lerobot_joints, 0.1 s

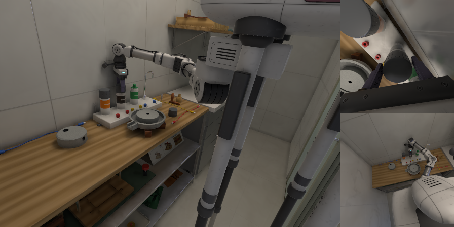R joints 48 92 -84 75 90 -96 -37, 842 -108 975, 0 0 -100, 91 -42 0, 69. Torso joints 665. Base. Camera 29 607 1325, 47 -77 -43, -82 -56 10
{"j1.pos": 47.7, "j2.pos": 91.7, "j3.pos": -84.0, "j4.pos": 75.1, "j5.pos": 90.1, "j6.pos": -96.0, "j7.pos": -37.4, "grip.pos": 63, "t1.pos": 664.7, "forward.pos": 0.0, "left.pos": 0.0, "turn_left.pos": 0.0}

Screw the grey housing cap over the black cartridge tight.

{"j1.pos": 47.7, "j2.pos": 91.8, "j3.pos": -84.1, "j4.pos": 74.9, "j5.pos": 90.3, "j6.pos": -96.1, "j7.pos": -55.1, "grip.pos": 27, "t1.pos": 663.5, "forward.pos": 0.0, "left.pos": 0.0, "turn_left.pos": 0.0}
